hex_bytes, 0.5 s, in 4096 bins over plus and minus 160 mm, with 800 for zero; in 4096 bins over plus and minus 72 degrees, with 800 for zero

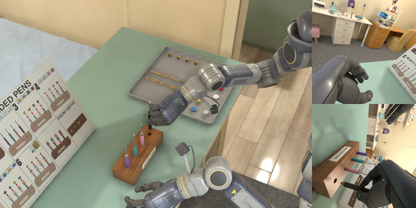R -18 985 941, -77 57 28, -34 0 -94, 1, tips 16 35 124, 16 56 126, 7 45 63, -10 43 56, -22 41 51. L -59 952 628, -68 57 46, 56 0 83, 25, tips 15 -27 124, 21 -66 125, 4 -67 125, -12 -67 122, -27 -69 109. Base. Camera 1111, 0 70 72, 100 0 0

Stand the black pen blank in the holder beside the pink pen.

94B8168FD8157FC7E0FFF800800800800800800800800800800800800800800800800800800800800800BD4800800800800800800800800800800800800800800800800800800
